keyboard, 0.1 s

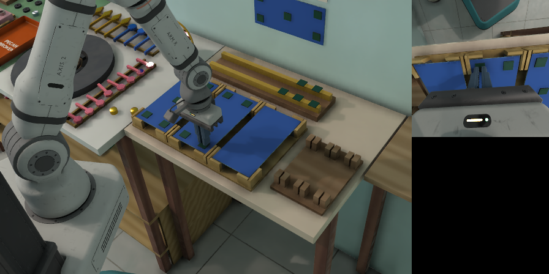R -107 914 899, 0 100 0, -77 0 64, 6. Base. Camera 962, -8 71 70, 99 11 0

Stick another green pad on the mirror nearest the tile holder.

> d13 r6 w11 z28
